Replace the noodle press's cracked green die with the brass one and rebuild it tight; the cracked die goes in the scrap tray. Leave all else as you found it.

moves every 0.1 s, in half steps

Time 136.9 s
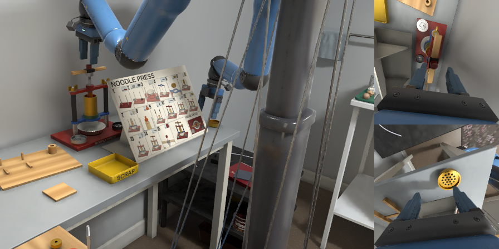C522 R534645629481597482569500428078e567582562 L415580583491599512423485562049e465558519

R551500477
R524500490
hold
R500500500
hold
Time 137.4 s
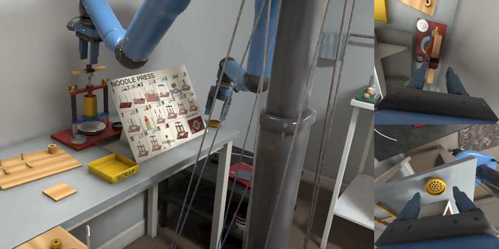C522 R541645626482597482570500428078e569582558 L415580583491599512423485562049e465558519

hold
hold
R500500500
hold
hold
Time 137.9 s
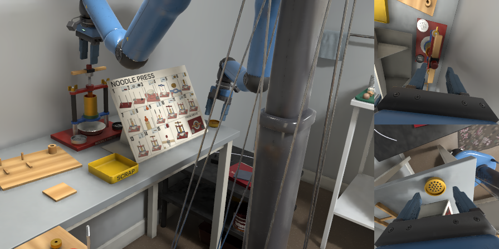C522 R541645626482597482570500428078e569582558 L416580583490599512423485562049e465558519

R498504501 L500502500503500501500
R497512502 L500506500
R497526499 L501514497495500496500
R497538499 L502524496489500493500
R498534501 L502540496489500493500
